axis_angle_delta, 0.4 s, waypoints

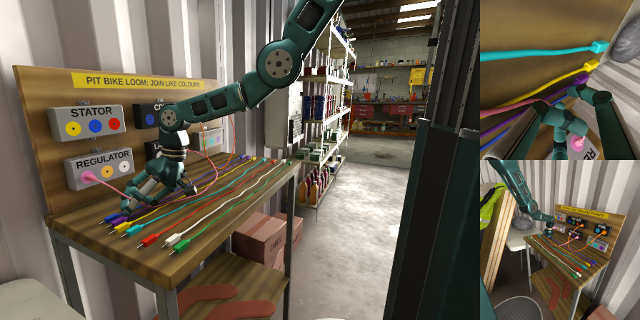R 583 131 7, 50 55 -67, 46 49 74, 32, tips 0 30 106, 18 11 152, -19 11 153. Base. Camera 203 560 267, 25 -93 -27, -97 -25 -2

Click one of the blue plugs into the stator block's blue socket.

position: 0.8 1.7 0.0; thumb: 0.0 0.0 0.0; index: 0.1 0.0 0.0; middle: 0.0 0.0 0.0
base: 0.0 0.0 0.0
